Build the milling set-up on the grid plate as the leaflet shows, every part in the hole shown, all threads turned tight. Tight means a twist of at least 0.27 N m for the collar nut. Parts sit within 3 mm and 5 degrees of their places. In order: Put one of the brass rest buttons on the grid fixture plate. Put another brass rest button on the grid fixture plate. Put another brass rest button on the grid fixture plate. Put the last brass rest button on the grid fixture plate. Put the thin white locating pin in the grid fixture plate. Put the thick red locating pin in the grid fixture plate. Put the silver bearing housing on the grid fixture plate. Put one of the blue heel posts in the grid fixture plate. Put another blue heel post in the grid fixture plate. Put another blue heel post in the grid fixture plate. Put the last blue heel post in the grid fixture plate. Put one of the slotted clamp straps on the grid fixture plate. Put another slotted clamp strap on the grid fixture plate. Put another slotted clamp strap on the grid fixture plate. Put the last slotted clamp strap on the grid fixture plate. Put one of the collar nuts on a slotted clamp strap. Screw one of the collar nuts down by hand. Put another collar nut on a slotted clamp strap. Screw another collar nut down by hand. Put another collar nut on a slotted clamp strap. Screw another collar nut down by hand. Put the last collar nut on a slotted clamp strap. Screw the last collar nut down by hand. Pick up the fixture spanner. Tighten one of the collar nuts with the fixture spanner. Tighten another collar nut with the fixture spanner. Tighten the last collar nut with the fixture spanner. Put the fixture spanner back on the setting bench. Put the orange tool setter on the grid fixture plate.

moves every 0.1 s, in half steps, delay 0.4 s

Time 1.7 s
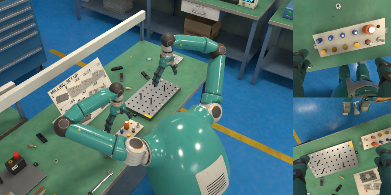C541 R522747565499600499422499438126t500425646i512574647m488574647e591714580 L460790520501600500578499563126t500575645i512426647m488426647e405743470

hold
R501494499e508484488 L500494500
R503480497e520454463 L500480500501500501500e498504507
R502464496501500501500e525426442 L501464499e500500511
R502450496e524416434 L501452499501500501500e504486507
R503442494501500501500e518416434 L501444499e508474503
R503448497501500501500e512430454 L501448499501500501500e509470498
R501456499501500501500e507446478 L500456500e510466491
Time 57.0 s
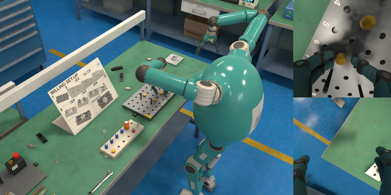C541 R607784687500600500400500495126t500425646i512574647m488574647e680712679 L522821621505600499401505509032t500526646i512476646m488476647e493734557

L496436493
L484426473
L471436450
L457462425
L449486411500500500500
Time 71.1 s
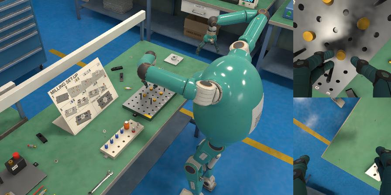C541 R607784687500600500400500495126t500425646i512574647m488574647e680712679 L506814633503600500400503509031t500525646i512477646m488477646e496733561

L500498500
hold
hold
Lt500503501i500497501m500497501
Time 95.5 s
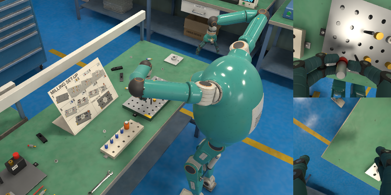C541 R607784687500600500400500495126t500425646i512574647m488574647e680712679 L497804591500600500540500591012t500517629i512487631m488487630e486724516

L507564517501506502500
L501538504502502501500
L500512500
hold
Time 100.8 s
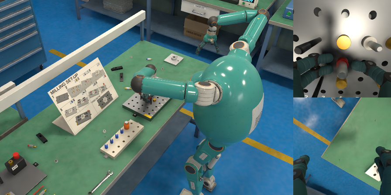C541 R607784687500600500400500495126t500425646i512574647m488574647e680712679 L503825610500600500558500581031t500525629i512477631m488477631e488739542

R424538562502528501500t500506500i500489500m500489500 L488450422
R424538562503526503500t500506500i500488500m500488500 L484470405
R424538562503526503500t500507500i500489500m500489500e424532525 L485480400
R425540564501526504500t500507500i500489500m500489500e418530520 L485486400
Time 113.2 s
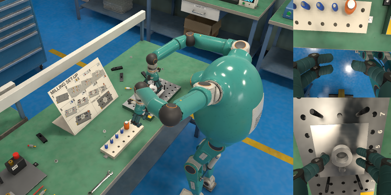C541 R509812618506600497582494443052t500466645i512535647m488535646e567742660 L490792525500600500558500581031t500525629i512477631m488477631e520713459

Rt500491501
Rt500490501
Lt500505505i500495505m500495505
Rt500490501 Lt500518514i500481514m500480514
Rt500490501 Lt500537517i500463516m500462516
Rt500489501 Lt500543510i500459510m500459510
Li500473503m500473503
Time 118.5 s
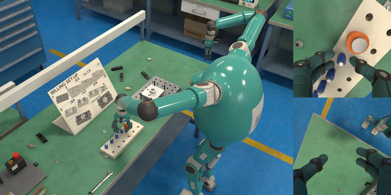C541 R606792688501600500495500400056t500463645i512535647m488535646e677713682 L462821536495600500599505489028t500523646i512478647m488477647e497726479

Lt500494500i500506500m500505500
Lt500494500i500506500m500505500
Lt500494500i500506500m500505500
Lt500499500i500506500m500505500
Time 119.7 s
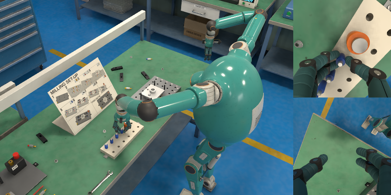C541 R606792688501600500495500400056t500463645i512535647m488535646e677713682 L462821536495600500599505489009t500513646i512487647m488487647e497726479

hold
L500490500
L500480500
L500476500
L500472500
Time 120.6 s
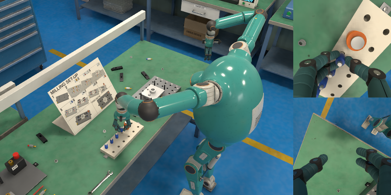C541 R606792688501600500495500400056t500463645i512535647m488535646e677713682 L462817536495600500599505489007t500512646i512488647m488488646e498725478

L548454565
L559480579
L563494586e470500553
L563498586500498500500e469500563
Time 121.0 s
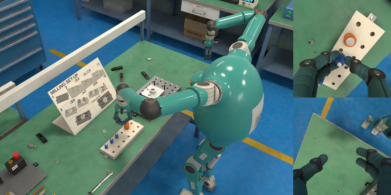C541 R606792688501600500495500400056t500463645i512535647m488535646e677713682 L464803540495600501599505489007t500512645i512488647m488488646e500721476

L563500586e468504570
L563502586e468508576
L563502586e472508581
L562508584e475512586
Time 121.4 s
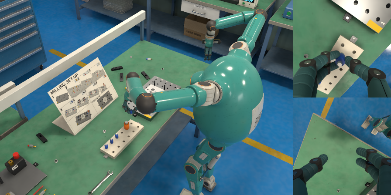C541 R606792688501600500495500400056t500463645i512535647m488535646e677713682 L477799557495600500599505489007t500512645i512488647m488488646e496720484

L556530577502498499500e481522585
L548556565
L528564540
L513562515
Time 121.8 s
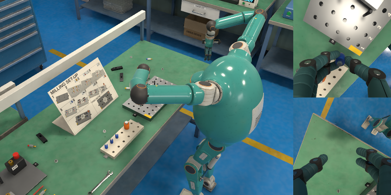C541 R606792688501600500495500400056t500463645i512535647m488535646e677713682 L491799576495600500599505490006t500512645i512488647m488488646e489722501

L503536503
L500512500
hold
hold
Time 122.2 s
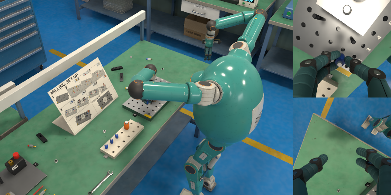C541 R606792688501600500495500400056t500463645i512535647m488535646e677713682 L500811588496600500599504491006t500512645i512489646m488488646e485729518

hold
L500502500
L502506501
L502508501
L500506500i500510496m500510496
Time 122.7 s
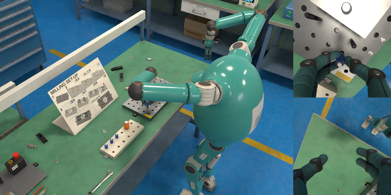C541 R606792688501600500495500400056t500463645i512535647m488535646e677713682 L501814588496600501599505491006t500512645i512489646m488488646e485732519

L500504500
L500504500
L500506500
L500506500
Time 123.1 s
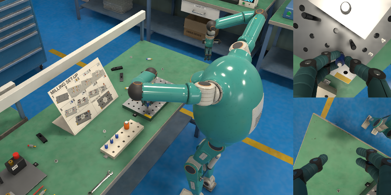C541 R606792688501600500495500400056t500463645i512535647m488535646e677713682 L501816588496600501599504491006t500512645i512489646m488488646e485732519

L500506500
L500508500
L500508500
L500508500
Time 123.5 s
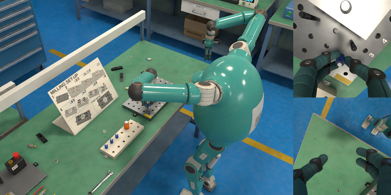C541 R606792688501600500495500400056t500463645i512535647m488535646e677713682 L501817588496600501599504491006t500512645i512489646m488488646e485733519

L500506500
L500504500
L500504500
hold
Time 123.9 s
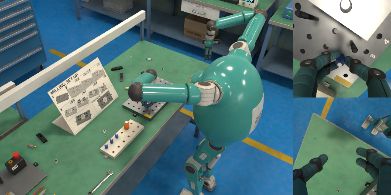C541 R606792688501600500495500400056t500463645i512535647m488535646e677713682 L501819588496600501599504491006t500512645i512489646m488488646e485734520

L500502500
L500504500
hold
L500500500
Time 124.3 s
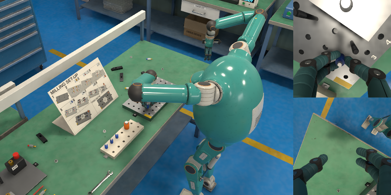C541 R606792688501600500495500400056t500463645i512535647m488535646e677713682 L501820588496600501599505491006t500512645i512489646m488488646e485735520

hold
hold
hold
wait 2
Lt500488496i500509497
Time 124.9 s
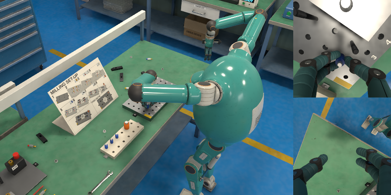C541 R606792688501600500495500400056t500463645i512535647m488535646e677713682 L501820588496600501599505491006t500512645i512489646m488488646e485735520

Lt500494498i500504499m500505498
Lt500500499i500499500m500499500
Lt500502500i500499500m500498500
Lt500503500i500497500m500497500
Lt500504500i500496500m500497500
Lt500509500i500491500m500491500
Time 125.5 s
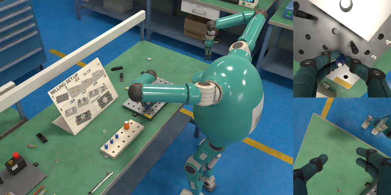C541 R606792688501600500495500400056t500463645i512535647m488535646e677713682 L501820588496600501599505491007t500512646i512488647m488487646e485735520

Li500491500
Li500494500m500495500
hold
Lt500501500
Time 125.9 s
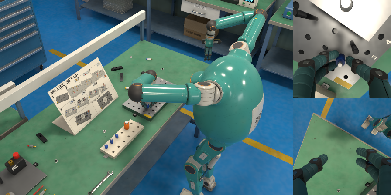C541 R606792688501600500495500400056t500463645i512535647m488535646e677713682 L501820588496600501599505491015t500516646i512485647m488484646e485735520

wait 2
L500472500
L498442499
L487428483
L477432465
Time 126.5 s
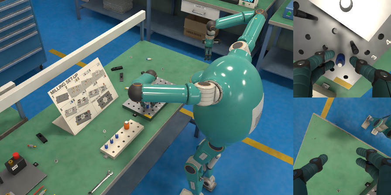C541 R606792688501600500495500400056t500463645i512535647m488535646e677713682 L501820588496600501599505491029t500523646i512478647m488477646e485735520

L458456443498500501500
L445482427
L440496416
L438498416
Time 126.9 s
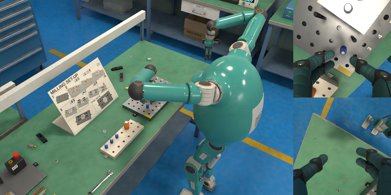C541 R606792688501600500495500400056t500463645i512535647m488535646e677713682 L499807586495600501599505491029t500523646i512478647m488477646e485729516

L438500418e528484427
L438500418e531484435
L438500418e531486441
L440502418
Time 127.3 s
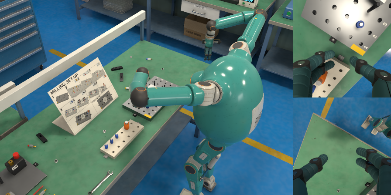C541 R606792688501600500495500400056t500463645i512535647m488535646e677713682 L487803569495600500599505491029t500523646i512478647m488477646e489725499

L440502418
L438500418
L439510420
L442522425
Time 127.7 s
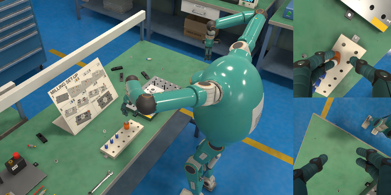C541 R606792688501600500495500400056t500463645i512535647m488535646e677713682 L473803551495600500599505491029t500523646i512478647m488477646e496721484

L461536447
L479544471
L490530488
hold
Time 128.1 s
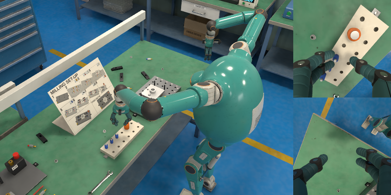C541 R606792688500600500495500400056t500463645i512535647m488535646e677713682 L459805533495600500599505491029t500523646i512478647m488477646e501721475

L500500500
hold
L500502500
L500512500502502499500
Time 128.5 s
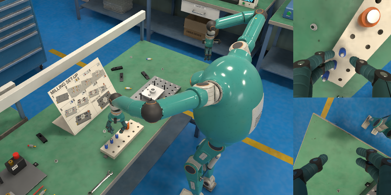C541 R606792688501600500495500400056t500463645i512535647m488535646e677713682 L455812527495600500599505491029t500523646i512478647m488477646e502723474

L500522500501504498500
L500528500
L500528500
L500528500
L501526502
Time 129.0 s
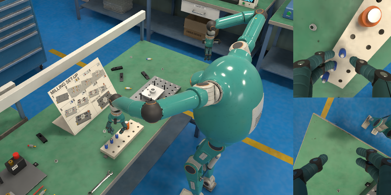C541 R606792688501600500495500400056t500463645i512535647m488535646e677713682 L455814527495600501599505490029t500523646i512478647m488477646e502723474

L500516500
hold
hold
Lt500495500i500505500m500504500
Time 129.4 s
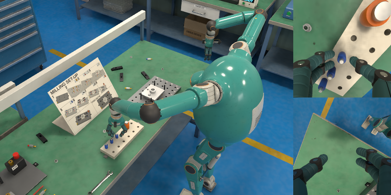C541 R606792688501600500495500400056t500463645i512535647m488535646e677713682 L455820527496600501599504489029t500523646i512478647m488477646e500726475

Li500506500
Lt500495500m500505500
Lt500495500i500506500m500505500
Lt500495500i500506500m500505500
Lt500495500i500506500m500505500
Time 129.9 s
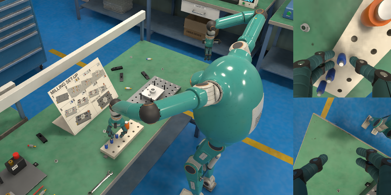C541 R606792688501600500495500400056t500463645i512535647m488535646e677713682 L455821527496600501599504489027t500522646i512478647m488478646e500727475

Lt500495500i500506500m500505500
Lt500500499i500501499m500505500
Lm500505500
Lt500495498i500505498m500502499
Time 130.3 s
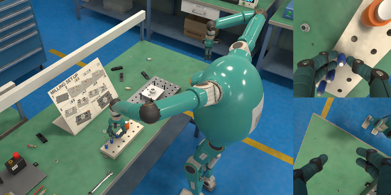C541 R606792688501600500495500400056t500463645i512535647m488535646e677713682 L455821527496600501599504489014t500516646i512486647m488484646e500727475

Lt500489497i500508498m500503498
Lt500487496i500509498m500504498
Lt500489496i500509497m500506497
Li500510496
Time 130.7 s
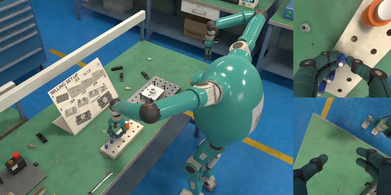C541 R606792688501600500495500400056t500463645i512535647m488535646e677713682 L455821527496600501599504489011t500516646i512487647m488488647e500727475

hold
hold
L500490500
L500480500
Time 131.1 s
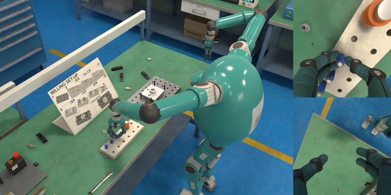C541 R606792688501600500495500400056t500463645i512535647m488535646e677713682 L455821527496600501599504489007t500513645i512488647m488488646e500727475

L500474500
L502472499
L502454499t500489496i500511496m500507498
L502436506t500488495m500508497
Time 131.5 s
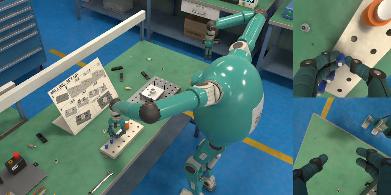C541 R606792688501600500495500400056t500463645i512535647m488535646e677713682 L455820527496600501599504489007t500513645i512488647m488488646e500726475

L510428528t500487494i500513495m500509496
L523434556e494482514
L532458580e481486533
L536482594m500508497
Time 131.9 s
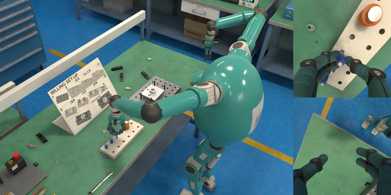C541 R606792688501600500495500400056t500463645i512535647m488535646e677713682 L455813527496600501599504489007t500513646i512488647m488488646e502724473

L538494599500498500500
L540500601
L540498601
L540498601
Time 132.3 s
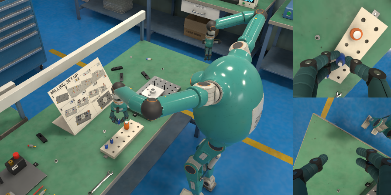C541 R606792688501600500495500400056t500463645i512535647m488535646e677713682 L460800538496600501599504489007t500513645i512488647m488489646e500720476

L540500601
L540500601e475506586
L538502601e481504591
L540510599500498500500
